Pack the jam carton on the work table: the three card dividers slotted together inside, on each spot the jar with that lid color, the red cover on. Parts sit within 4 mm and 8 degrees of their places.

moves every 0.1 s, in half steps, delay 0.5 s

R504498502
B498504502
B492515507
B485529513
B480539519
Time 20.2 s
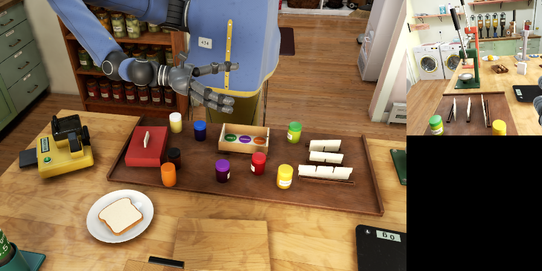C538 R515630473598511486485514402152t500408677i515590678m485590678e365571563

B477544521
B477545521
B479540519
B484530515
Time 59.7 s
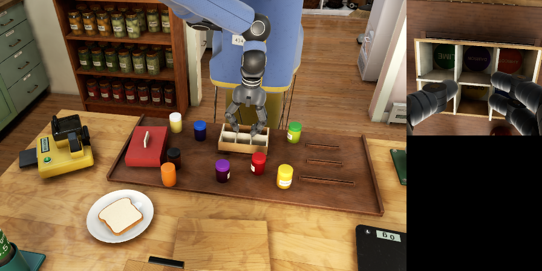C538 R531690501493600501598507482040t500468677i515530678m485530678e444556538

hold
R501494503t500495499i500507501m500507501
R502478501t500494499i500508501m500508501
R505464489t500496500m500506501
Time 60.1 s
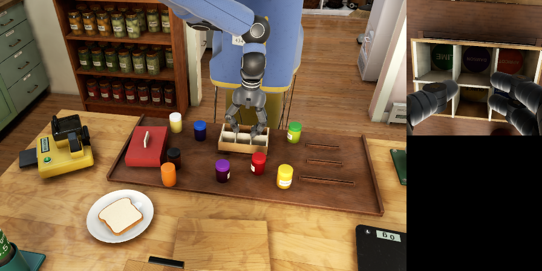C538 R531691501494600500598506482039t500468677i515530677m485530677e444557538

R509460473497500501500i500501500m500501500
R516468443494500499500i500499500m500499500e516488499
R521478419491498495500e523498490
R524490405491498495500e528510481
R524498405490498497500m500499500e529518474
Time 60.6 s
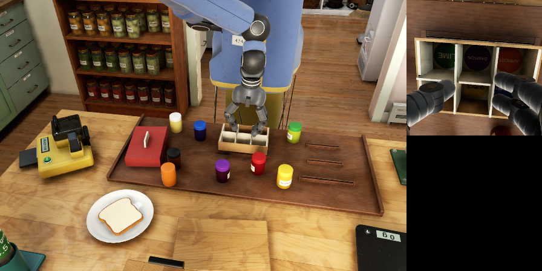C538 R530688500494600501598506482049t500464676i515535678m485536678e444556539

R521504414488498496500e526520475
R518508430490498497500
R511512456492500498500
R509514478
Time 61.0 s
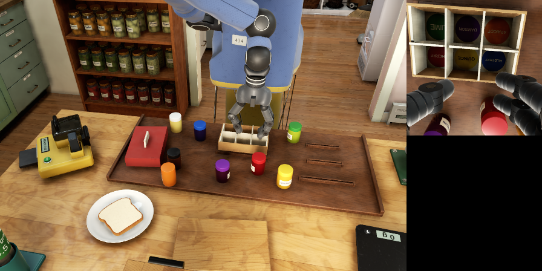C538 R534682486495600496598504482050t500463677i515536678m485536678e448553539

R505508491
hold
hold
R504498502
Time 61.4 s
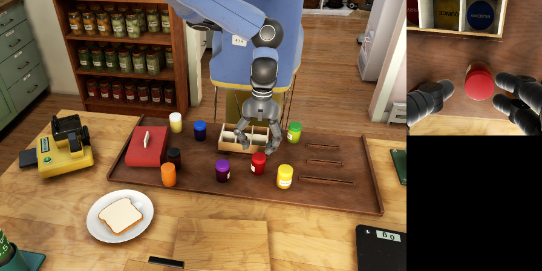C538 R538684468498600491599501484049t500463677i515535678m485535678e454557534

hold
hold
R504498502
hold
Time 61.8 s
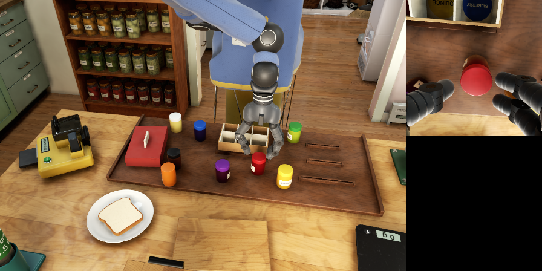C538 R538686466498599489599500483049t500463677i515535678m485535678e455559532

hold
R504510502
R504520502
R504524502
R503518504
R503510504
hold
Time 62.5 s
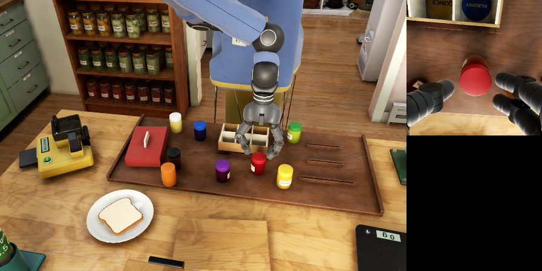C538 R539686466498599489599500483049t500463677i515535678m485535678e455559532

hold
hold
hold
hold
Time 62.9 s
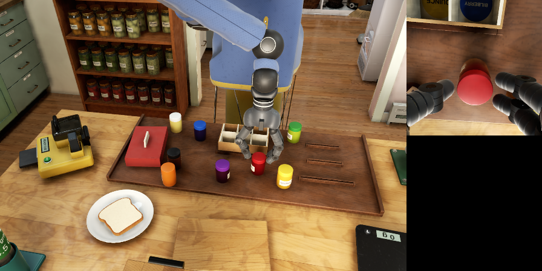C538 R539691466498599489599500483049t500463677i515535678m485535678e455562530

R500496500
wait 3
Rt500505500i500495500m500494500
hold
Rt500505500i500495500
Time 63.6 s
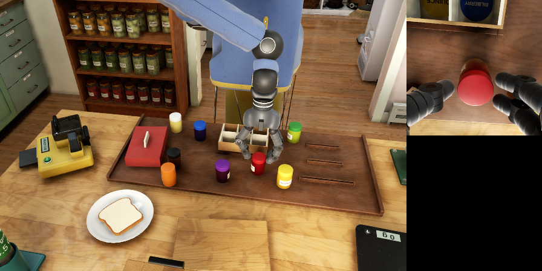C538 R539691466498599489599500483049t500463677i515535678m485535678e455562530

Rt500505500i500495500m500494500
Rt500505500i500495500m500494500
Rt500501500i500499500m500499500
Rt500505498i500496498m500496498
Rt500510497i500493498m500493498
Rt500513496i500491497m500490497
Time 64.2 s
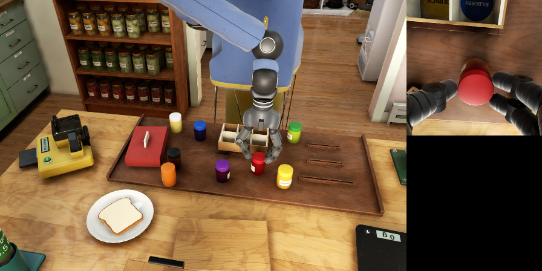C538 R539691466498599489599500483040t500468677i515531678m485530678e455562530

hold
R503490504i500491497m500490497
R503476504i500491498e501488507
R499454506e498474517
R495434511e491466527
R485428524e478464534
R475436541e464466540
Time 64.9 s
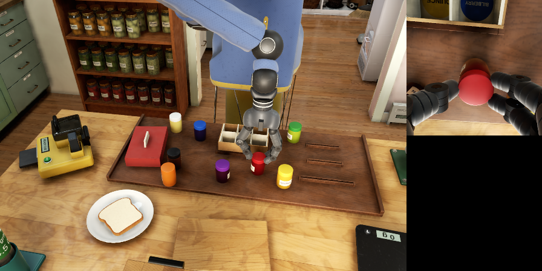C538 R539691466498599489599500483036t500470676i515529678m485528678e455562530

R459452558e449472543
R450470571e436482546
R446484575e432488546
R447496576e433496542
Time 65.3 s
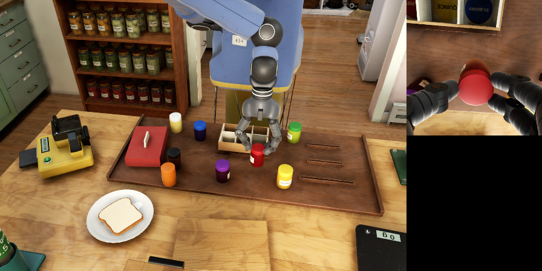C538 R537678469498599489599500483036t500470676i515529678m485528678e452554536

R454502568e440500539
R461506559e450504531
R472510542e463506519
R485512524e478510507
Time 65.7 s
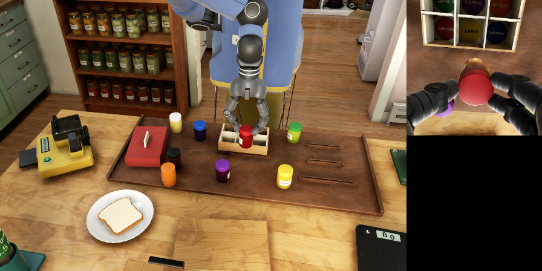C538 R527672481498599488599500483035t500470676i515529678m485528678e442549545

R496510512e489510499
Re495506497
hold
hold
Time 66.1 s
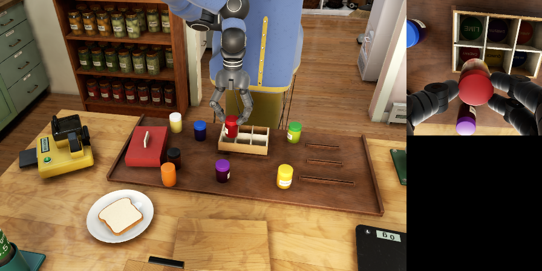C538 R517673495498599488599500483035t500470676i515529678m485528678e429548554

R502506501
R502516501503500499500
R502528501
R502532501e497518485
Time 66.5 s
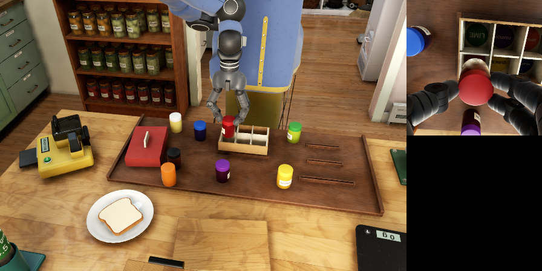C538 R515675497498599489599500483035t500470676i515529678m485528678e427549555

R502536501e500518482
R503534504
R503528504
R502520501
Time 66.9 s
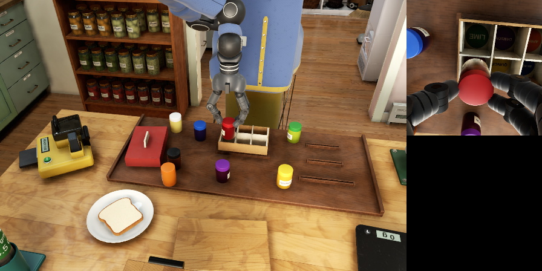C538 R515679497499600490599500483035t500470676i515529678m485528678e426552552

R502514501
R504510502
R504504502
hold
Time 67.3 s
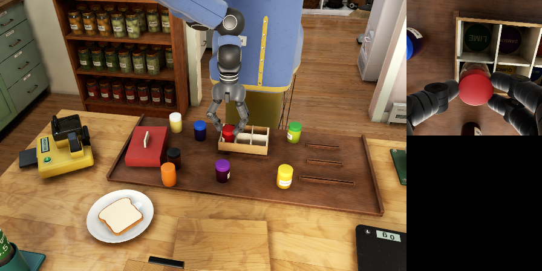C538 R515686497498600491599500483035t500470676i515529678m485528678e427555549

hold
R502498501t500506498i500495499m500495499
Rt500499500i500499500m500499500
Rt500498500i500502500m500502500
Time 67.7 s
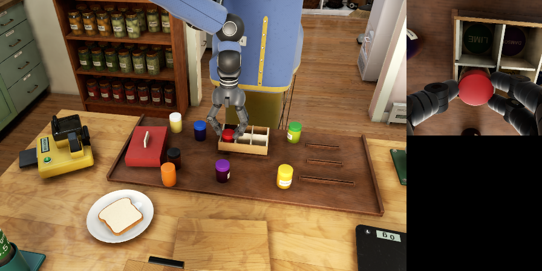C538 R515690497499600490599500483035t500470676i515529678m485528678e427558547

Rt500498500i500503500m500503500
Rt500497500i500504500m500504500
Rt500496500i500505500m500505500
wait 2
Ri500501500
hold
R502490501
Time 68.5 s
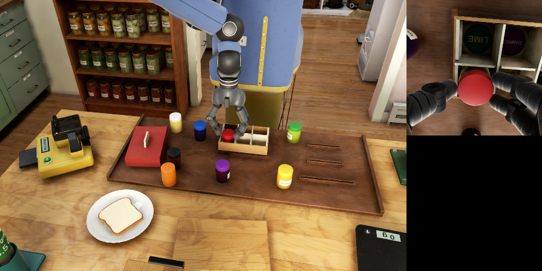C538 R515690497499600490599500483044t500466677i515532678m485532678e427558547

R502478501
R496468507497500501500
R486464515495500502500e485478533
R467466526491500504500e473476544
R446476540487500507500e455482553
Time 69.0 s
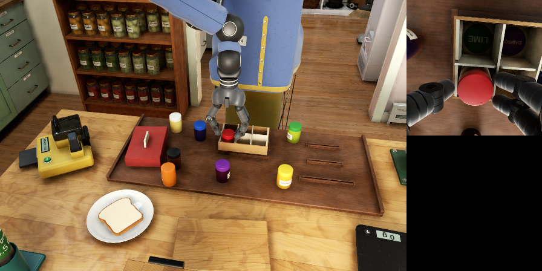C538 R515689497499600490599500483048t500464677i515535678m485535678e426558547

R433486547486500506500e443490558
R431496548483500507500e440496559
R437504544485500508500e448502550
R450508537488500505500e458506539
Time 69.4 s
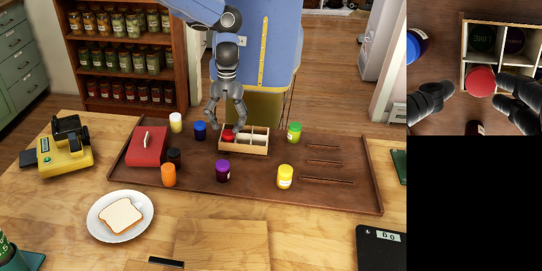C538 R511682500497599486599501483048t500464677i515535678m485535678e423553555

R464510526491500504500
R480514517
R494512508
R499504502499500502500
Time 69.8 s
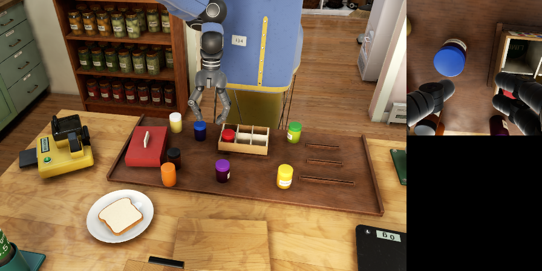C538 R495681509493596474599503483048t500464677i515535678m485535678e411551567

hold
hold
hold
R504506502
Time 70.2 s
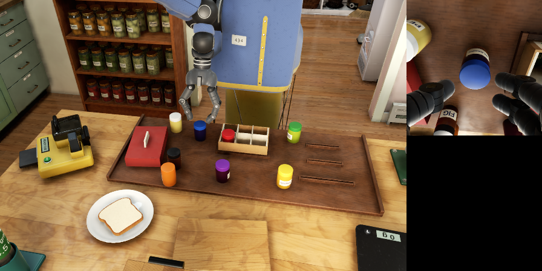C538 R490684513492595470599504483048t500464677i515535678m485535678e407553570

R504514502
R502520501
R502522501
R504518502
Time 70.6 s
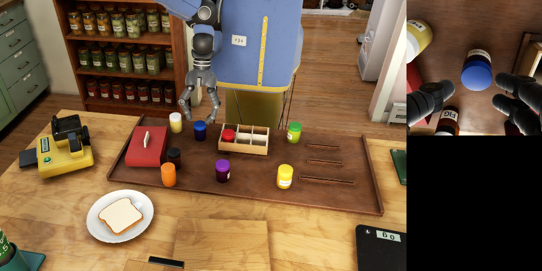C538 R489684513491595470599504483048t500464677i515535678m485535678e407552570

R504512502
R504506502499502502500
hold
R502498501500500500500
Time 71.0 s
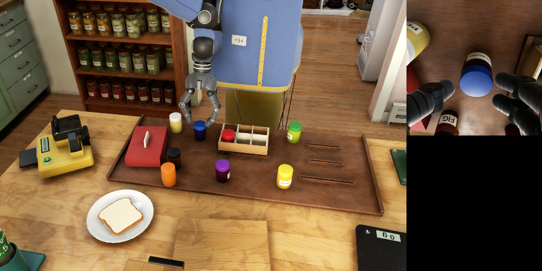C538 R489689513491595470599504484048t500464677i515535678m485535678e407555567

hold
hold
Rt500504500i500496500m500495500
Rt500505500i500495500
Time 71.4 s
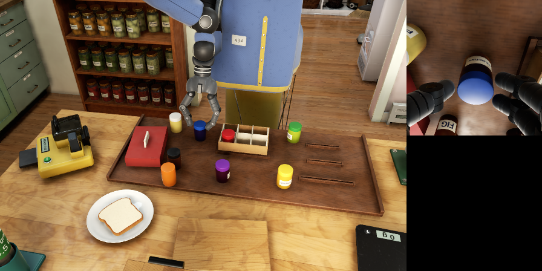C538 R490691513490595469598505483048t500464677i515535678m485535678e408556565

Rt500505500i500495500m500495500
Rt500505500i500495500m500495500
Rt500502500i500499500m500495500
Rt500502499i500498499m500498499
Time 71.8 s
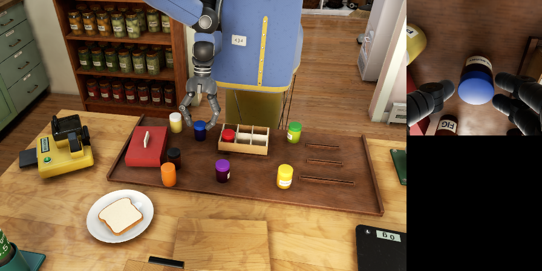C538 R489691513491595470598504483047t500464677i515535678m485534678e408556565

Rt500507498i500495498m500495498
Rt500511497i500492498m500492498
R504494502t500512497i500491498m500491498
R504480502t500512497i500491498
R506460501i500490498m500490498e498480526
R515434497e505464534
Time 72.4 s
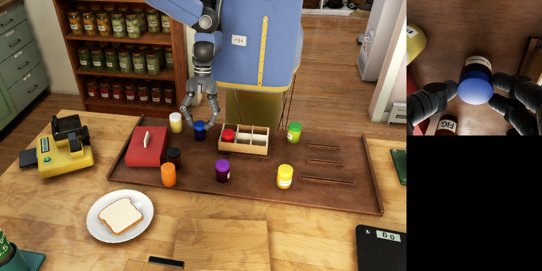C538 R490691513491595470598504483039t500469677i515530678m485529678e408556565

R529416492m500490497e515456532
R551418484e537454512
R575434473e556460486
R590454465e573470463
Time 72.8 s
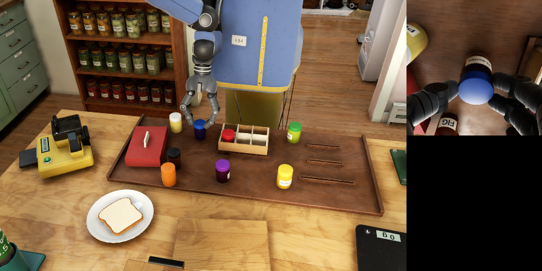C538 R490689513491595470598504483036t500470676i515530678m485529678e408556566

R601472462e584478451
R602486463e587486444
R602494463e587494444
R600498463e586500445
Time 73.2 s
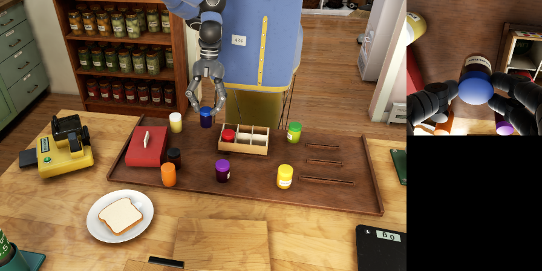C538 R498672510491595469598504483036t500470677i515529678m485528678e413545571

R594504465e581506447
R583514470e570512451
R563524478e556520457
R538528488e533522467
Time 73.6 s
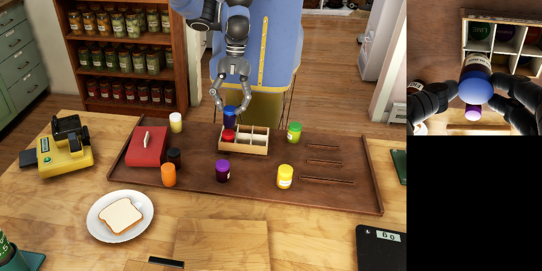C538 R522668500490595470598505482036t500470677i515529678m485528678e438538558

R515524497
R504512500
hold
hold
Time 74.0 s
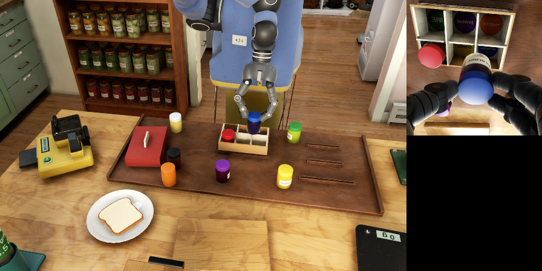C538 R539671494490595470598505482036t500470677i515529678m485528678e453539549

R504504502503498499500
R504514500
R503526499
R502534501
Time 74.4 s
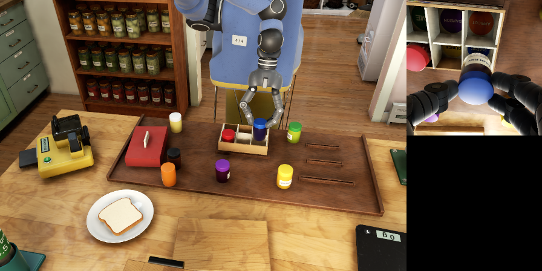C538 R542675492491595470598504483036t500470677i515529678m485528678e458542545

R501538503e502524479
R503536504e504522479
R504530502e503520481
R504524502500500500500e501518485
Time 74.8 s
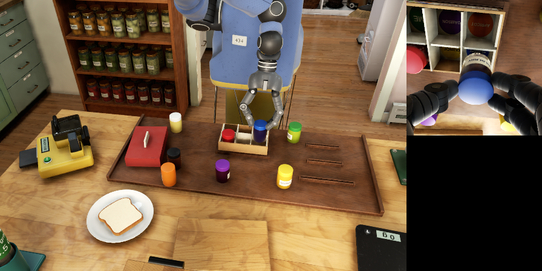C538 R542678492491595471599504484036t500470677i515529678m485528678e457544543

R501516503e501514489
R501510503e499510493
R502504501
hold
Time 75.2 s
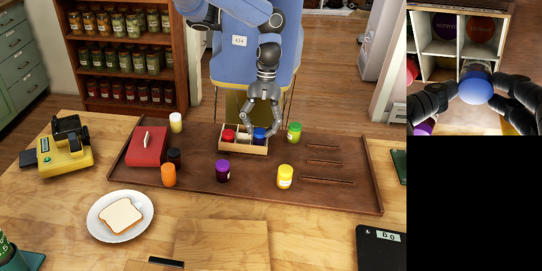C538 R542686492491595471599504484036t500470677i515529678m485528678e458548539

hold
R504498502t500509497i500493498m500493498
Rt500503499i500498499m500498499
Rt500499500i500501500m500501500
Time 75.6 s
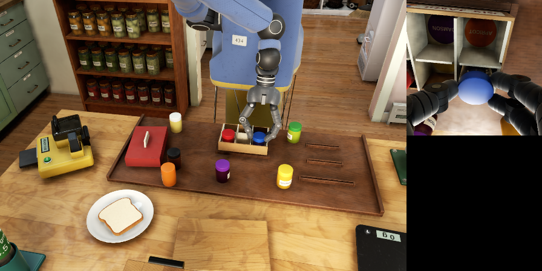C538 R542690492491595471599504483036t500470677i515529678m485528678e459551537

Rt500498500i500503500m500502500
Rt500497500i500504500m500503500
Rt500496500i500505500m500505500
Rt500496500i500506501m500505500
Ri500506501
Rt500499500
R502486501i500505501
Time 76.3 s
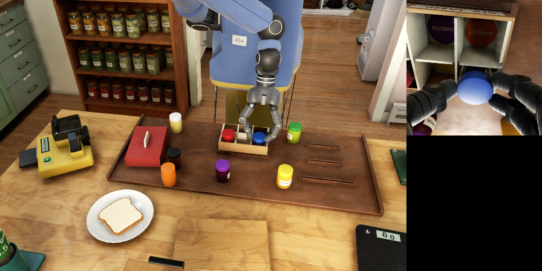C538 R542690492491595471599504484040t500467677i515530678m485530678e459551536

R504474497
R508466484503496499500i500501500
R516466465506490501500i500498500
R524474440509482500500i500497499e510504494
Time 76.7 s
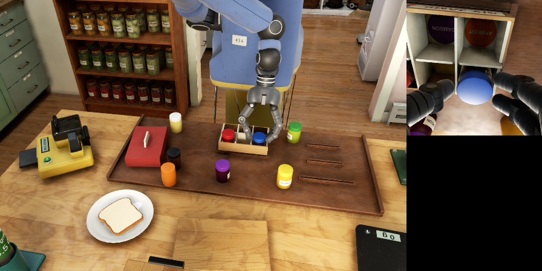C538 R542690492492595471599504484048t500463677i515533678m485535678e459551536

R532482420512476499500e517514484
R535488410512474499500e524524474
R535494410510474498500e531526471
R534496412511474497500e536528469
